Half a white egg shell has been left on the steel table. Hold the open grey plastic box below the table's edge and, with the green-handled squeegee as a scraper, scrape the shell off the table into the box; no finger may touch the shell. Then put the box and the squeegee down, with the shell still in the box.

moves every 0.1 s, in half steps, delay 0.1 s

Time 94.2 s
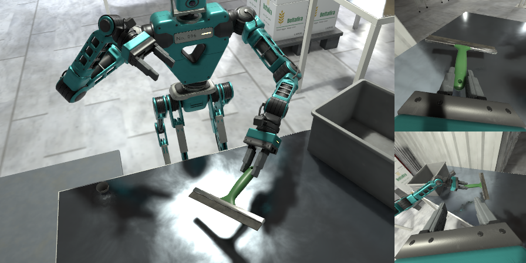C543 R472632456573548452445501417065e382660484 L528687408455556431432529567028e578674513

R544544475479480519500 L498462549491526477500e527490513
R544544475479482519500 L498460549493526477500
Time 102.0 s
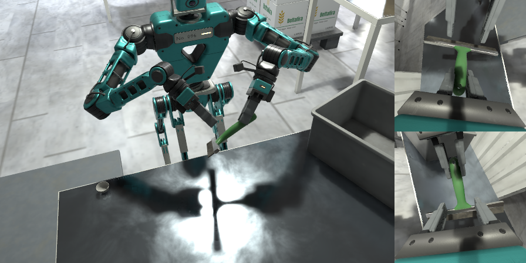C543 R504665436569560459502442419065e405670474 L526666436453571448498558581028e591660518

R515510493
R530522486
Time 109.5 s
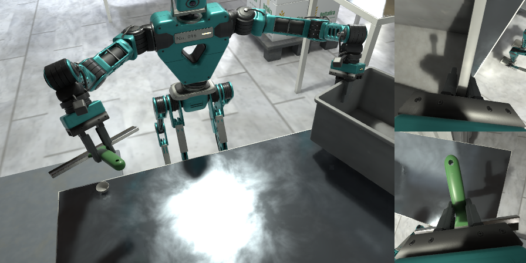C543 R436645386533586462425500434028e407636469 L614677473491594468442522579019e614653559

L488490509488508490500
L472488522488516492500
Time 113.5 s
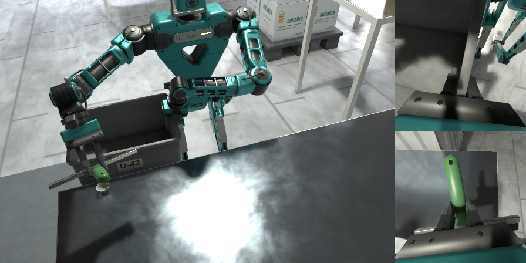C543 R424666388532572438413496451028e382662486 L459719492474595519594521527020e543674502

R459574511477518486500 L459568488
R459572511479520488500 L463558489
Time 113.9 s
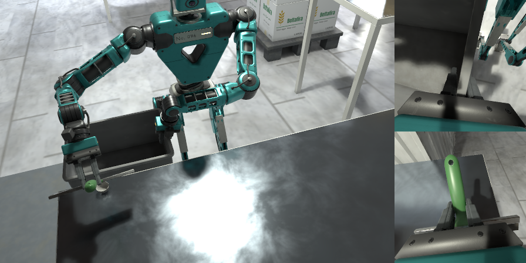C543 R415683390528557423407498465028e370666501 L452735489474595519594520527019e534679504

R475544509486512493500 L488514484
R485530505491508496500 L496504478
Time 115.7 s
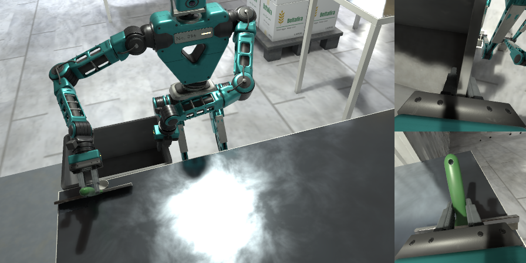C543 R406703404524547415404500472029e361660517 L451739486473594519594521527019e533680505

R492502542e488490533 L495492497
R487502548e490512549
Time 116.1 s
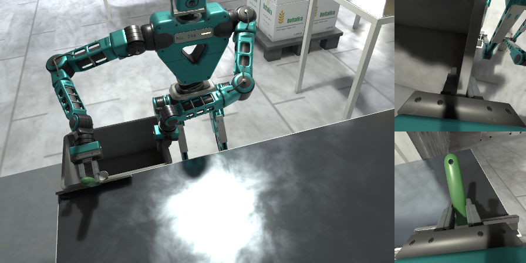C543 R404703414525547415404500472028e358661527 L450739486473594519594521527019e532680505

R486500540e498520549
R492496522e500516531
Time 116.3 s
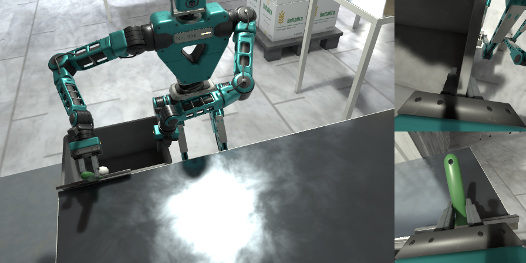C543 R402703419524547415404500472028e358663533 L450739486473594519594521527019e532680505

Re500506510
hold
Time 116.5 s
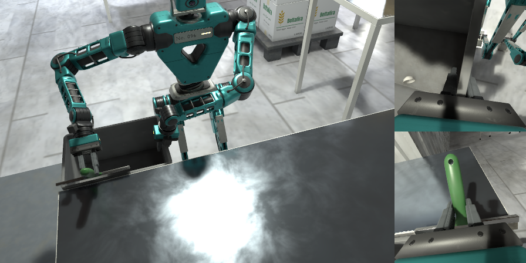C543 R401703421524547415404500472028e358664534 L450739486473594519594521527019e532680505

R500498500
R502498498
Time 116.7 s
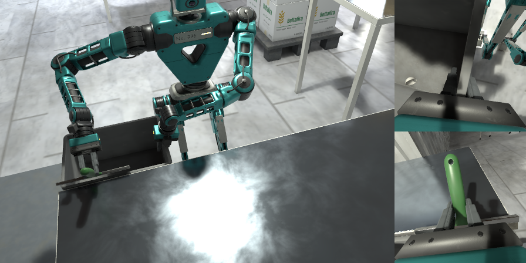C543 R401703421524547415404500472028e358664534 L450739486473594519594521527019e532680505

R506490480
R511484465
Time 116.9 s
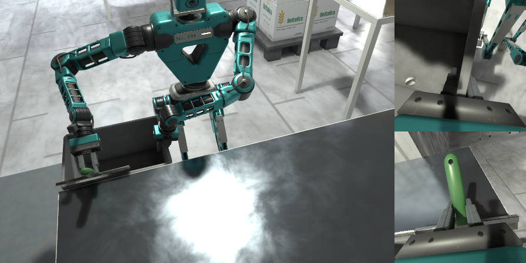C543 R402703420525547415404500472028e358663532 L450739486473594519594521527019e532680505

R514484458498502498500
R514488458495502497500e505482454
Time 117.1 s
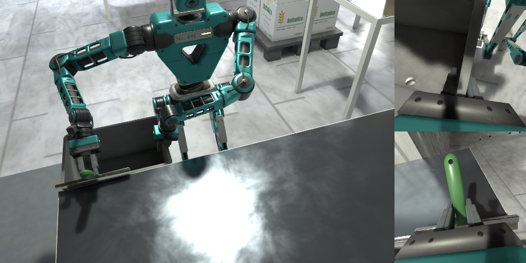C543 R403701416524547415404500472028e358662527 L450739486473594519594521527019e532680505

R514490458493502497500e507486456
R512492459494502499500e513510463 L496490499
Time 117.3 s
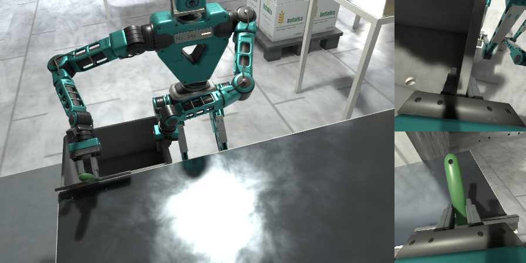C543 R404700411524545414404501473028e359660521 L450739486473594519594521527019e532680505

R513492454493502497500e520538467 L495484507
R516492452493502497500e528558468 L497478513
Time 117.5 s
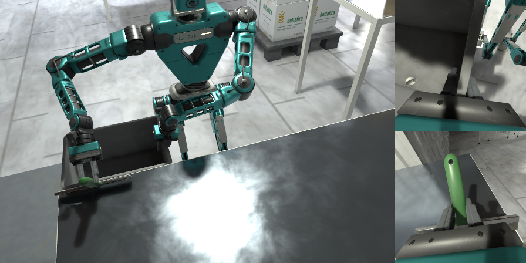C543 R405700406524543413403500474028e361664518 L450738486473595519594521527019e533680505

R520490449495502497500e532558467 L497476515
R527494441500500500500e539548451 L496458511
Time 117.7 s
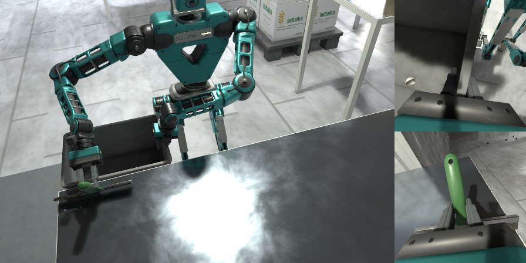C543 R407699400523541412403501475028e365670514 L450737488473595519594521527019e534679504

R531498434507498503500e546534435 L497432505
R530504449516494509500 L511414504
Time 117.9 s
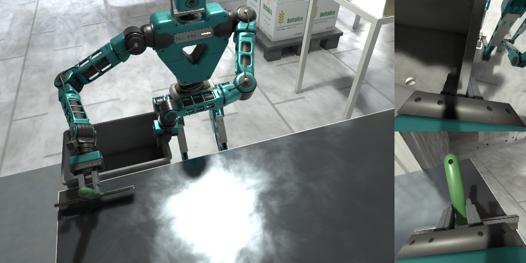C543 R411699393523542412403501475028e370675507 L451732489474595519594520527019e535677503

R524510477525490513500 L530410508
R517514494530488514500 L554420515
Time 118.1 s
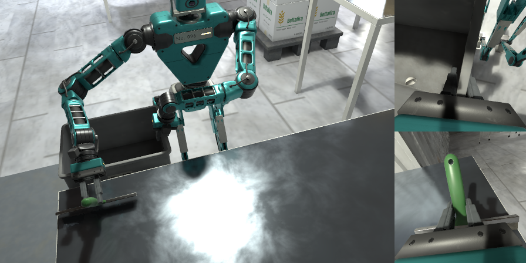C543 R414700388524550417404499472028e373674501 L453723490473594518594522527019e540673501

R514516499531488514500 L574436519e594502509
R515516501532488516500 L586450523e602508518
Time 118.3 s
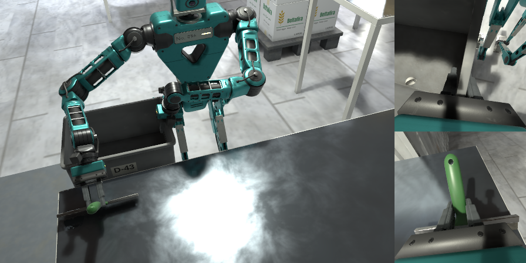C543 R415702388525561425406498467028e376673497 L460715492472594518594522527019e548672501

R513514503532488516500 L591458524e605506525
R513516503531488514500 L593460524e607500531
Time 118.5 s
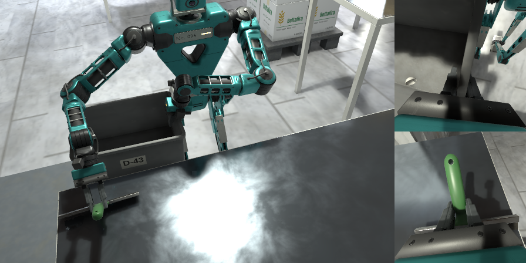C543 R417704388524571434407496462028e380672492 L470710495472594518594522527019e558671503

R513516503531488514500 L593462524e606496539
R513514503530488514500 L593464524e604496546
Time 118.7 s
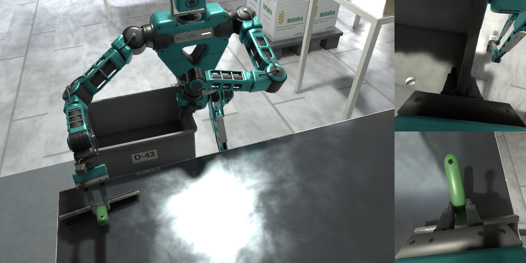C543 R418706388523580445410497457028e384671487 L481707498472594518594522527019e568670506

R511512502530488514500 L593464526e601494554
R511514502532488516500 L593464526e597492562
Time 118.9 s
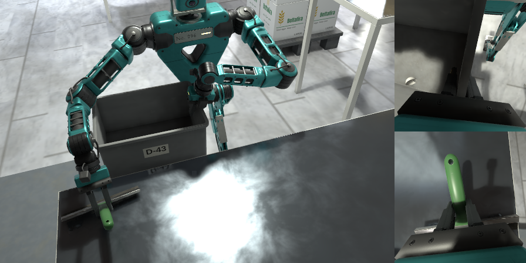C543 R419708388521587456412497453028e390669482 L491703501472594519594522527019e578668510

R511514504530488516500 L593462524e596488570
R511520502525490513500 L593464524e590490577
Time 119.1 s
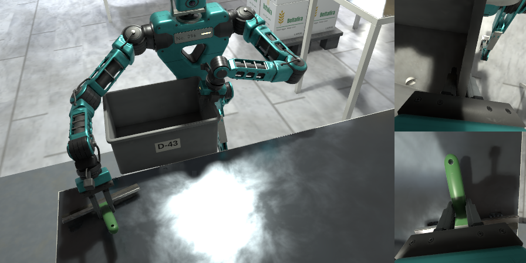C543 R421710388517593468415498448028e397667476 L502700504472594519594522527019e587666516

R509528496520492510500 L591464524e587486586
R507532494514496507500 L593464526e581482593
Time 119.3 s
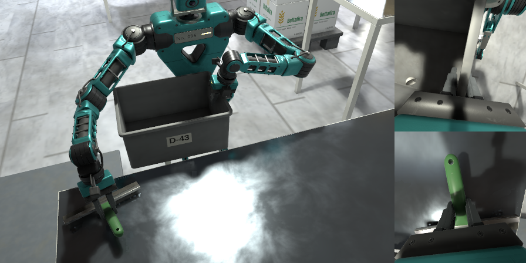C543 R422713388514596477417499445028e404664472 L512696506472594519594522527019e595664524

R505528495507498505500 L593462526e576478601
R501516496 L591462526498500511500e569474604
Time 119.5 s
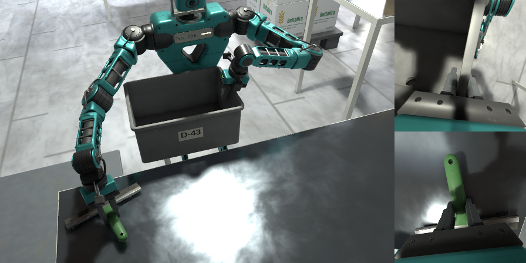C543 R423716388512598482418500443028e409664470 L523693509472594519594523527019e603662533

R502504498500500500538 L593464524e560472610
L592464522e553470616
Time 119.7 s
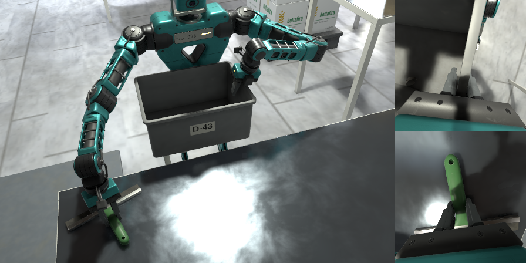C543 R423717387512598483418500443028e410663470 L533689512473594519594522526019e609658543

R500500500 L594464519e543470618
L592464499497490513500e527474601
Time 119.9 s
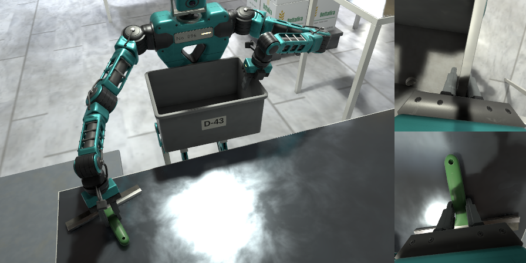C543 R423717387512598483418500443038e410663470 L544686515473594519594522526020e613655553

R498498500 L587464476497482513500e515478572
R498498502 L568470443496472511500e509488533
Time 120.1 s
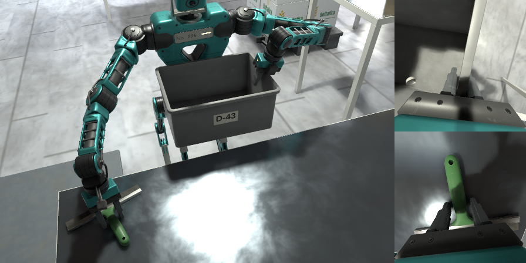C543 R423717387512598483418500443056e410663470 L554683515472594518593522529020e614653560

R498496502 L546478415496466511500e500498490
R498490500 L522484397495462513500e493506465
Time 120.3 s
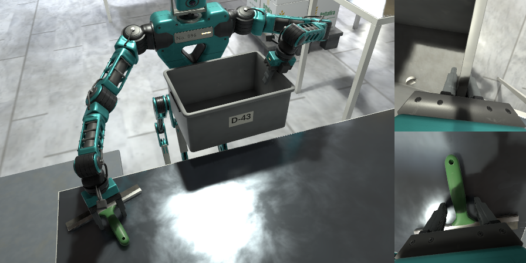C543 R423717388512598483418500443066e409664470 L561680508471595515590521539020e614652556

R498480502 L506488392493464516500e489508457
R495468507 L500490392491464514500
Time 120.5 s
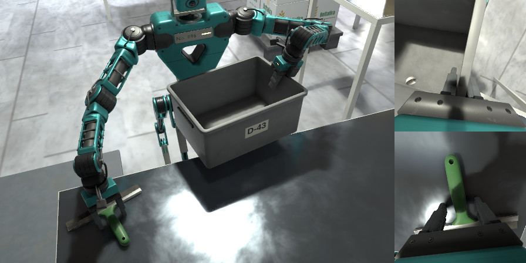C543 R423716387512598483418500443066e408663471 L563680496470595511583520552020e612653549

R494462509 L498490390490464512500
R493452514 L497490388488464513500
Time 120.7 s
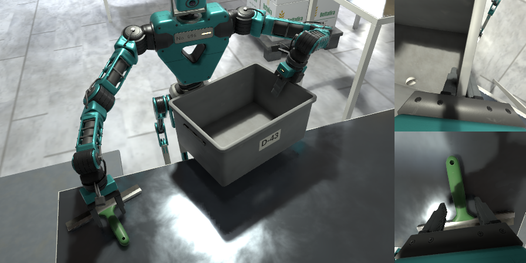C543 R422712388512598483418500443066e406662471 L563679485469595507575520563020e609653541

R490446520 L497490388486464513500
R489446525 L500490390486464513500
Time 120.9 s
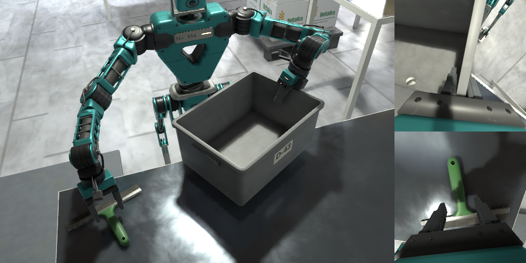C543 R421706390512598483418500443066e402661472 L563679473468595503566520572020e605653534

R490448529 L499490388486464511500
R489456527 L500492392486466509500
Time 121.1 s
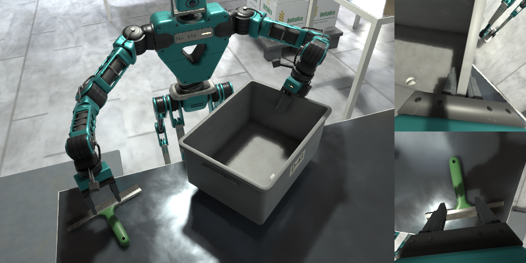C543 R420700393512598483418500443066e398660474 L563679461467595499555520581019e600652526

R490464522 L501492398485468507500
R493472518 L500500412485472507500
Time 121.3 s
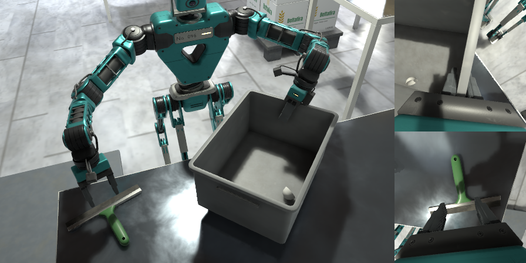C543 R419696395512598483418500443066e395659475 L562680450468595495544520587019e595650519

R495478513 L496512429487478505500
R498486509 L492526453491486504500
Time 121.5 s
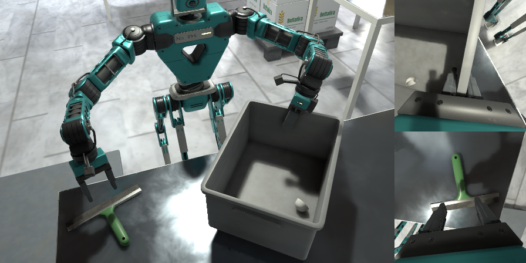C543 R418693397512598483418500443066e394659476 L562681442469595492535520591019e590649515

L490534473492492502500
L493534487490498502500
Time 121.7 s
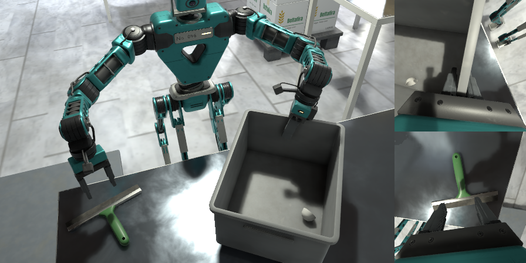C543 R418692398512598483418500443066e394659476 L561685438470595493531517594019e587650513

L495524495491500504500
L498512498
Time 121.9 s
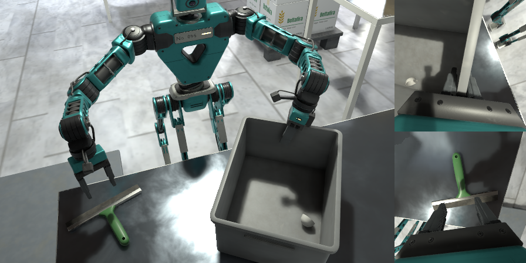C543 R418692398512598483418500443066e394659476 L560689437470595491530518593019e588653513

hold
hold
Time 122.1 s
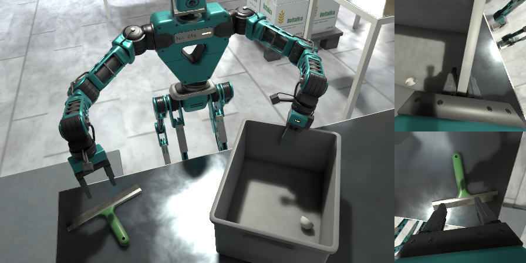C543 R418692398512598483418500443066e394659476 L560690437469595490530520593019e588653513

hold
L500498500
L500506500498500500540
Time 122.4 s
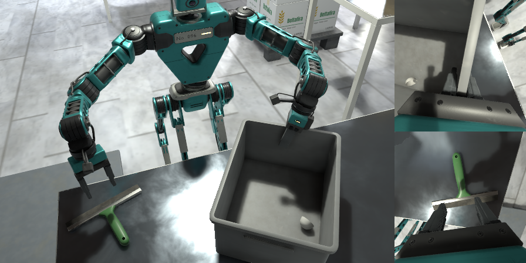C543 R418692398512598483418500443066e394659476 L560691437469595490530520593019e588653514

L500506500498500500540
L500506500498500500540
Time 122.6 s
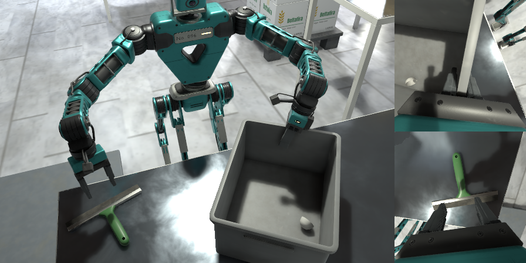C543 R418692398512598483418500443066e394658476 L560691437469595489530520593024e588653514

hold
hold
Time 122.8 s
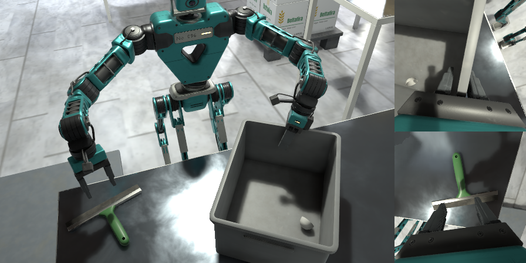C543 R418692398512598483418500443066e394659476 L560691437469594489530521593042e588654514

hold
hold
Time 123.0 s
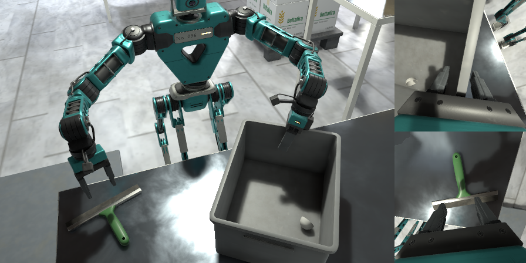C543 R418692398512598483418500443066e394659476 L560691437469594489530521593060e588654514

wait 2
L500498500
L500496500
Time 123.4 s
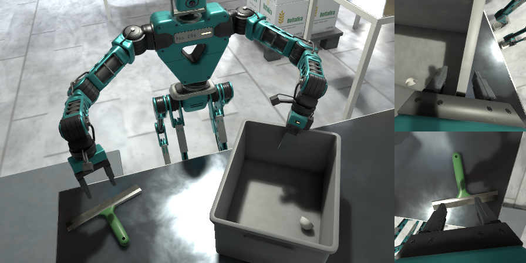C543 R418692398512598483418500443066e394659476 L560692437469594489530521593060e588654514

L500496500
L502494502
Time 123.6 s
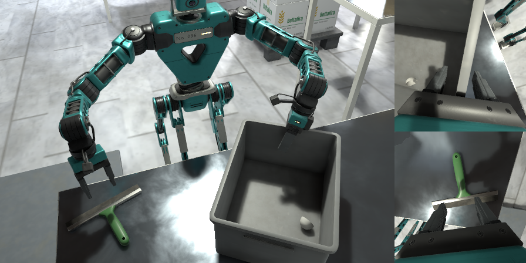C543 R418692398512598483418500443066e394659476 L560691437469594489530521593060e588654514

L505484503
L509474502
